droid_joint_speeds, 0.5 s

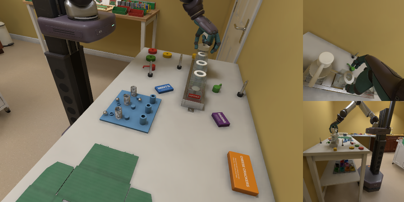R joints 24 46 47 100 -94 40 92, 624 71 1022, 3 0 -100, 97 -22 3, 59, tips 15 10 125, 24 84 126, 6 84 126, -10 40 66, -21 39 59. Torso joints 782. Base. Camera 582 -708 1289, -18 76 -63, 96 28 7

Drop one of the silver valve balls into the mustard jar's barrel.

[0.12, -0.25, -0.04, 0.31, 0.16, 0.32, 0.66, 0.70, 0.000, 0.019, 0.000, 0.000, -0.023, 0.000, 0.000, -0.023, 0.000, 0.000, 0.000, 0.000, 0.000, 0.000, 0.000, -0.002, 0.000, 0.000, 0.000]
